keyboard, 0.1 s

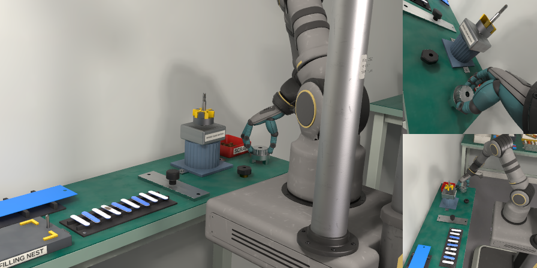R 160 426 1357, 0 100 0, -97 0 25, 36, tips 13 13 104, 20 60 105, 5 62 105. Base. Camera 1264, 1 28 96, 100 -3 0

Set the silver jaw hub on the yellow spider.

> x10 thumb 0 10 -1 index -1 -4 -1 middle 0 -4 -1
